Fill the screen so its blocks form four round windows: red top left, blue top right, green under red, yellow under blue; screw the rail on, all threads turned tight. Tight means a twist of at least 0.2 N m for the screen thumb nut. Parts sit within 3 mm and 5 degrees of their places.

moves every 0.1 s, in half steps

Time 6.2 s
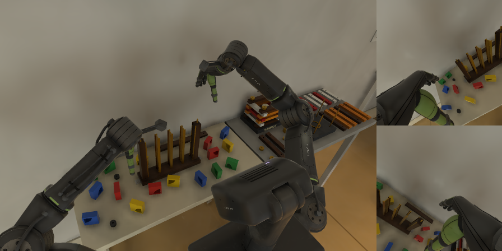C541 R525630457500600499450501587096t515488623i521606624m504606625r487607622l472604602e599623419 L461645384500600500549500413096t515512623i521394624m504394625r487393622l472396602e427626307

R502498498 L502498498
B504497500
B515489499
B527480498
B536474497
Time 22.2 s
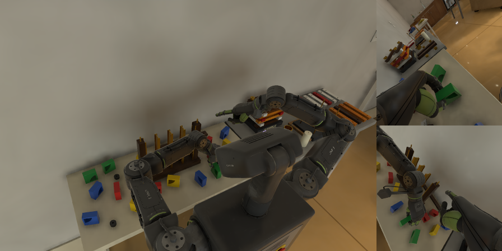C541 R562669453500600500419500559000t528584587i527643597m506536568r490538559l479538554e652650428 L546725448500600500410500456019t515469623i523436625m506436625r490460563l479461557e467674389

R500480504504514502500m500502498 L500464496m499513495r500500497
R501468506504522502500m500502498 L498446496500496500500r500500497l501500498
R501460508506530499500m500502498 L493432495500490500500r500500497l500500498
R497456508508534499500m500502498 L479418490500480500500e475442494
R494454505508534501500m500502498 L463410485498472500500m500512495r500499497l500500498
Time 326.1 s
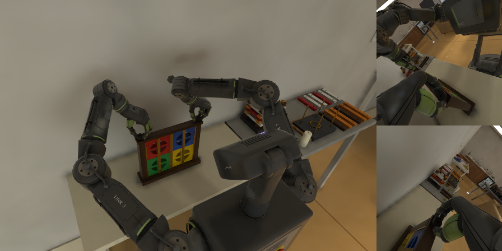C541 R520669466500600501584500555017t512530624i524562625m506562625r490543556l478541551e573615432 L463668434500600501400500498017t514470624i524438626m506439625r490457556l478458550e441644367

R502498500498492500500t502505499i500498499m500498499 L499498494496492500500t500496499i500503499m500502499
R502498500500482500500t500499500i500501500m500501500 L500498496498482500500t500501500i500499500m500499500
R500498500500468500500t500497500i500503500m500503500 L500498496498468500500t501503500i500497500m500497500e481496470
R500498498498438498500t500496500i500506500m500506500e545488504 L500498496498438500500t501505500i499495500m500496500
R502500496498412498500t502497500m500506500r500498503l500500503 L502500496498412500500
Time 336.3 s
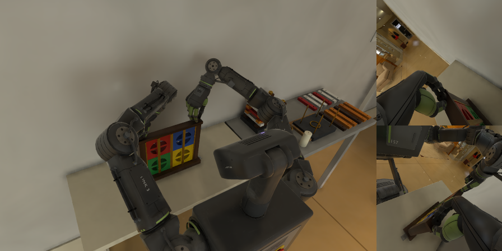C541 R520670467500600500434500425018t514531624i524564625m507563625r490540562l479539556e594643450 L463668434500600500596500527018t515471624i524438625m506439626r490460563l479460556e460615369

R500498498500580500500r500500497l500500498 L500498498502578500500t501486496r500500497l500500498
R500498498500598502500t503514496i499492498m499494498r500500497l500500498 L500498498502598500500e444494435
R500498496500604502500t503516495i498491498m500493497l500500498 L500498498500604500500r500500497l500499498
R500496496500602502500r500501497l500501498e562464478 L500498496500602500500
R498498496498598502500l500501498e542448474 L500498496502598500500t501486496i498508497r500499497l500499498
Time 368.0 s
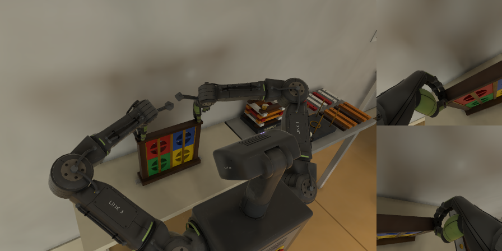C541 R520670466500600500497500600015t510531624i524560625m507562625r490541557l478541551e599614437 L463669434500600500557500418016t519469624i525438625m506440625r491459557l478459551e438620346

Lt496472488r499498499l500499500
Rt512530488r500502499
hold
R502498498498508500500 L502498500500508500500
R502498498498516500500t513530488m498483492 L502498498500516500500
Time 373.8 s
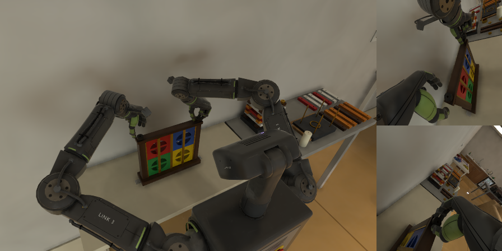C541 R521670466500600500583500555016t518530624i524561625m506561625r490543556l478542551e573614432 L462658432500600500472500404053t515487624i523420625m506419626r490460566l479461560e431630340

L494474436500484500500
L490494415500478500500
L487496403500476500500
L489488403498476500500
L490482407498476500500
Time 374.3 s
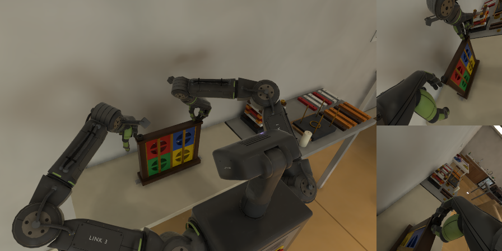C541 R521670466500600500583500555016t517530624i524561625m506561625r490543556l478542551e573614432 L458655410500600501492501400053t515487624i523420625m506419626r490460566l479461560e427632320

L492482412498478500500e500512428
Rt502530488 L494488432498482500500
L496494456498488500500
L500496478
hold
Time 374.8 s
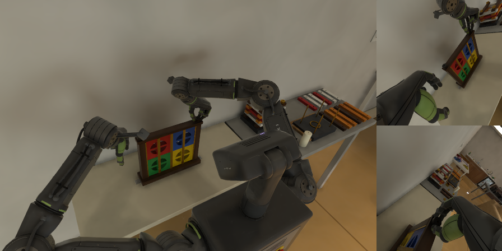C541 R521670466500600500583500555015t517530624i524561625m506561625r490543556l478542551e573614432 L456652394500600500507500400053t515487624i523420625m506419626r490460566l479461560e427635307

L504498500500500500500
hold
Rt501523492i497489496m499489495
R502498498500498500500t500508498i499496499m500496499
R500498500t500499500i500501500m500501500
R500498498500496500500t500497500i500503500m501503500
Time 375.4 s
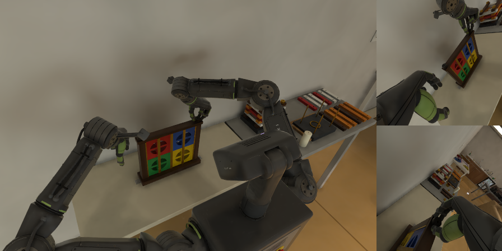C541 R520670466501600500583500556019t517529625i525562625m506562625r490543556l478542551e573615432 L456652394500600500507500400053t515487624i523420625m506419626r490460566l479461560e427635307

R500498498500494502500t500495500i500505500m500505500
Rt499493500i500508500m500508500r500498503l500499504
R502498502500494500500t499496500i499508500m500508500r500497504l500499503
R502498500500484500500t499498500i499504500m500505500r500498507l501498506
R504498500502470500500t499500500i499500500m500501500r500500504l500500503
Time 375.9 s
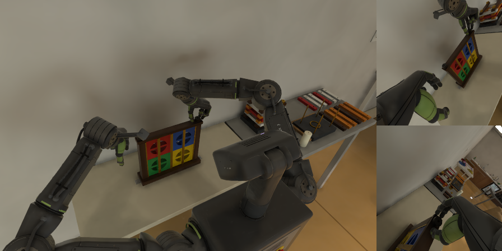C541 R520670466500600500576500565034t516523624i524572625m506572625r490540561l479540555e575614433 L456653394501600500507500400053t515487624i523420625m506419626r490460566l479461560e427635307

R504498500502444500500m500499500r500500503l500500503e545486504 L504496498
R504498498500420500500t499501500r500500502l500500502
R504496498500410500500m500499500r500499503
R504498500500408500500r500500502e584506517
R502498500500408500500r500500502l500500501
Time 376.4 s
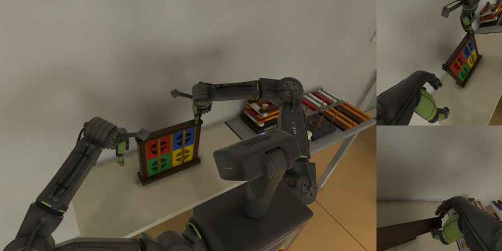C541 R520670466501600500508500600031t515524624i524570625m506570625r490540565l478540558e593613436 L456652394500600500507500400053t515487624i523420625m506419626r490460566l479461560e427635307

R502498498500408500500
R502500498500408500500e582536519
R504498500500408500500l501499501
R504498500500410500500
R504498500500410502500
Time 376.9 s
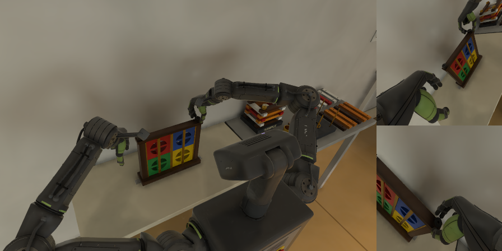C541 R520670466501600500429501570031t515524624i524570625m506570625r490540566l479539560e613624441 L456652394500600500507500400053t515487624i523420625m506419626r490460566l479461560e427635307

R504498500500408502500e531550515
R504498500502414500500
R502498500502446500500
hold
hold
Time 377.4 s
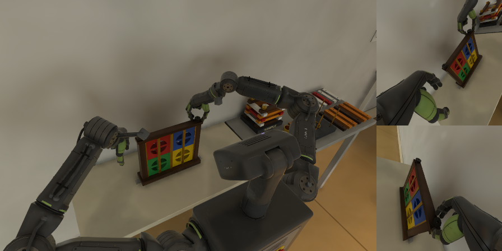C541 R520670466500600500404500527031t515524624i524570625m506570625r490540566l479539560e617633444 L456652394500600500507500400053t515487624i523420625m506419626r490460566l479461560e427635307

R502498498500500500500
hold
Rt500505500i500496500m500495500 L502498500
hold
R502498498500502500500t500505500i500496500m500495500
Rt500500499i500496500m500495500
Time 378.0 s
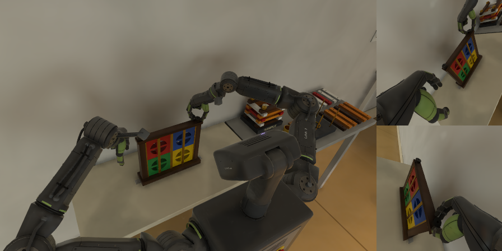C541 R520670466500600500404500528024t515527625i524566625m506565625r490540566l479539560e617633444 L456652394500600500507500400053t515487624i523420625m506419626r490460566l479461560e427635307

Rt500499500i500496500m500495500
Ri500496500m500495500
R502498498500502500500i500495500m500500499
R502498498i500495500
R502498498500502500500t501507498i499498499m500496498
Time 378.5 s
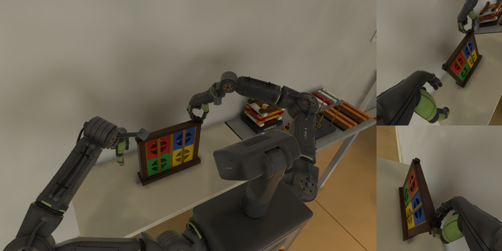C541 R520670466500600500404500529021t515526625i524562626m506563625r490540566l479539560e617633444 L456652394500600500507500400053t515487624i523420625m506419626r490460566l479461560e427635307

R504498498500504500500t502517495i499494497m500491497r500500497l500500498
R504498498500508500500t502516496
R502498500500518500500t502517495i499492497m500491497r500500497l501500497
R502498498500532500500t502519494i498490497m499489496r500500497l501501497
R502496498500548502500t503522493i498489497m499488495r500500497e497468488
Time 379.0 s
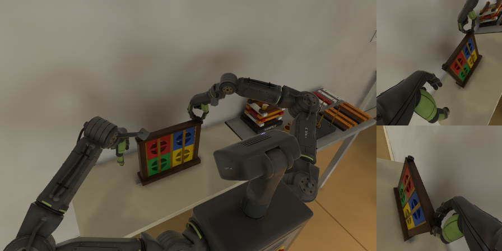C541 R520670466500600500410500543017t513529624i524561625m507561625r490540563l479539556e617631443 L456652394500600500507500400053t515487624i523420625m506419626r490460566l479461560e427635307

R502498498500556502500t505525492i498488496m499486494r500500497l500500498
R502498500500538500500t508528490i497488496m499484493r500500497l500500498
Rt511529489i497488495m499483492l500500498
Rt513529489r500501497l500501498
Rt514529489i498489496l500501498
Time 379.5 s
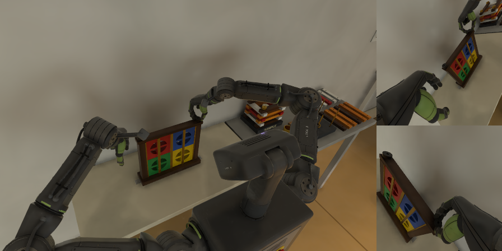C541 R520670466500600500424500565016t508530623i524559624m508562625r491540558l479540553e616626441 L456652394501600500507500400053t515487624i523420625m506419626r490460566l479461560e427635307

R504496500500502500500
R504496500500508500500t515529488m497482491r499501499l500501499
R502498498500518500500
R502498498500530500500
R502498500500536500500t515530488r500501499
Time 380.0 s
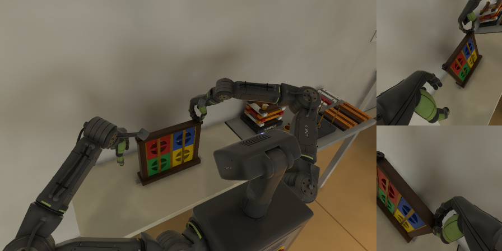C541 R520670466500600500432500574015t515530624i524558624m506562625r490542557l478541551e614624441 L456652394500600500507500400053t515487624i523420625m506419626r490460566l479461560e427635307

R504498502500524500500t508528489
R506498501500510500500
hold
Ri498492496m499480490r500501500
R506498501500504500500
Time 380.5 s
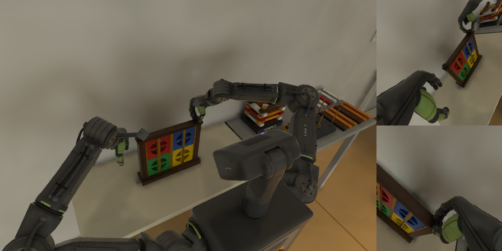C541 R520670466500600500440500580015t515530624i524557624m507563626r490542556l478541551e612622440 L456652394501600500507500400053t515487624i523420625m506419626r490460566l479461560e427635307

R506498501500510500500e495488494
R504498500500516500500i498492497m496479489
R504498500500528500500
R504498502500536500500
R504498502500526500500m506485493
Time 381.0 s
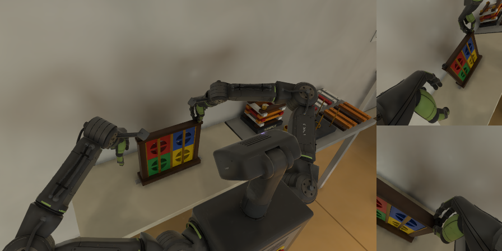C541 R520670466500600500456500590013t513531623i524557624m499560624r490543556l478541551e609619439 L456652394500600500507500400053t515487624i523420625m506419626r490460566l479461560e427635307

hold
R504498502m505483491
R502498500
R500498498500502500500i496489495m499481490
R500498496500508500500
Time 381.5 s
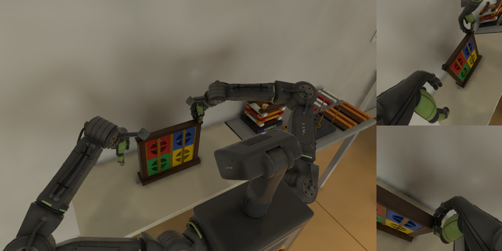C541 R520670466500600500460500592016t515530624i525560625m508562625r490543556l478541551e608618439 L456652394500600500507500400053t515487624i523420625m506419626r490460566l479461560e427635307

R500498496500516502500
R500498496498528500500
R500498496498536500500e467480489
R497498494500524500500
hold
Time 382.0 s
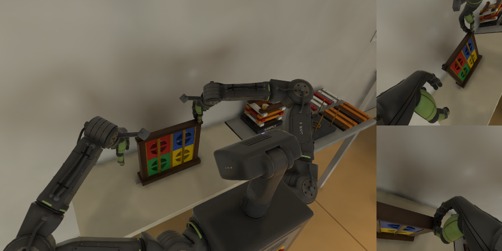C541 R521670466500600500481500598017t512529624i524561625m509562625r490543556l478541551e603615437 L456652394500600500507500400053t515487624i523420625m506419626r490460566l479461560e427635307

R497498494500502500500t512529489i498487496m496480489
hold
R497498494500502500500
R497498494500508502500
R498498496500516502500t513530488i497488495m495479488
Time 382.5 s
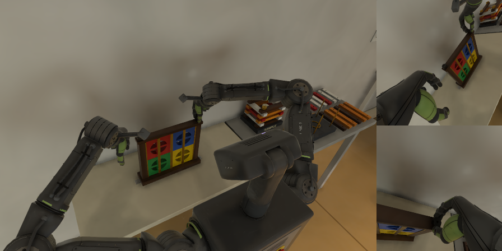C541 R521670467500600500485500599017t513529624i524560625m510562625r490543556l478541551e602615437 L456652394500600500507500400053t515487624i523420625m506419626r490460566l479461560e427635307

R498498496500526500500
R500498496500534500500
R504498496500526500500t504527489i498490496m501481490
Rt496517493m503481490
Rt492508496i499492497m504486494
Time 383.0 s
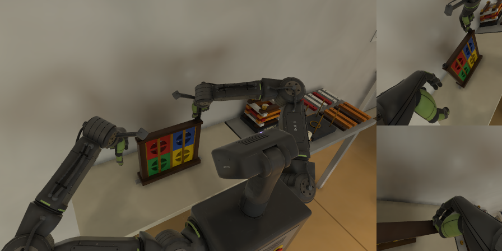C541 R519670468500600501505499600000t527550617i522555623m503558624r490543556l478541551e596613436 L455653395501600500507500400053t515487624i523420625m506419626r490460566l479461560e427635306

Ri499491497
Rt494508497m497485494
Rt494497502i499499500m498493497r500499502l500500501
Rt491478506i501514502m500509500r500496504l501498503
Rt490471506i502523502m500519500r500498508l501498507
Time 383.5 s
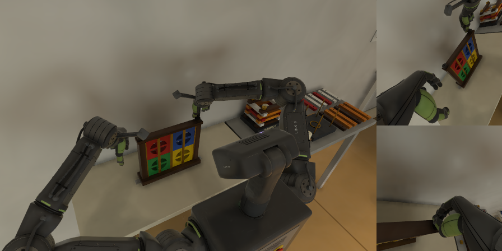C541 R519670467499600501505499600000t527550617i523557624m507561625r490541558l478541553e596613436 L456652394501600500507500400053t515487624i523420625m506419626r490460566l479461560e427635306

Rt489467507i501519502r500499507
Rt487464504i500514500m499515500
Rt491475501m499506500r500500502l500500502
Rt497492500m500503500
Rt500501501r500500501
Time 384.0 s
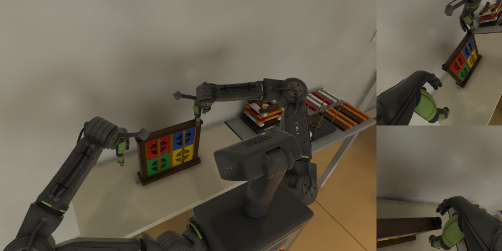C541 R520670466500600500505500600057t513508624i524580625m506580625r490540565l479539559e596613436 L456652394500600500507500400053t515487624i523420625m506419626r490460566l479461560e427635307

Rt502505500
R504494498t501504500
R504482498t501502500
R504470500
R504460500
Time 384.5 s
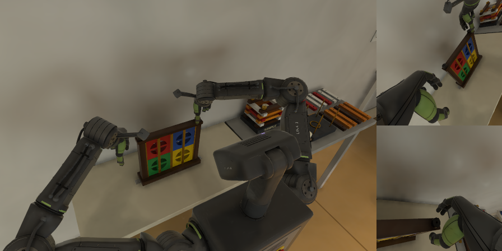C541 R520667466500600500505500600052t515513624i524580625m507581625r490540566l479539559e597613435 L456652394500600500507500400053t515487624i523420625m506419626r490460566l479461560e427635307

R506456497e503482486
R519454492500498500500
R539456484500496500500
R566472476500494500500
R586490470500494500500
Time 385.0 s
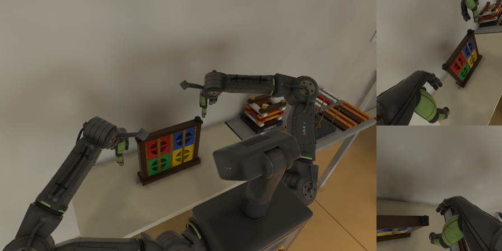C541 R528656463500600500502500600052t515513624i524580625m507581625r490540566l479539559e606609432 L456652394501600500507500400053t515487624i523420625m506419626r490460566l479461560e427635307

R593496467498494500500
R591492466498492500500e593514482
R587488466500490498500e590518478
R583486468500492498500e582524479
R564490476500494500500e563524482
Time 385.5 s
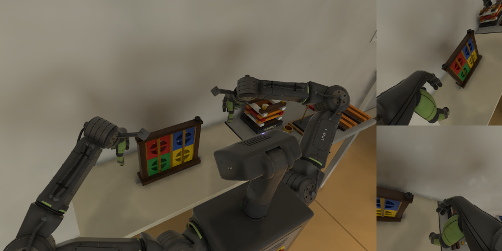C541 R552654454500600500495500600052t515513624i524580625m507581625r490540566l479539559e631614427 L456652394501600500507500400053t515487624i523420625m506419626r490460566l479461560e427635307

R543494484500496500500
R521498492
hold
hold
R500498500
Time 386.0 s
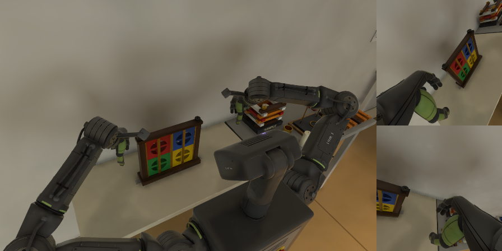C541 R558654452500600500493500600052t515513624i524580625m507581625r490540566l479539559e637617426 L456652394500600500507500400053t515487624i523420625m506419626r490460566l479461560e427635307

hold
hold
hold
R504498500
hold
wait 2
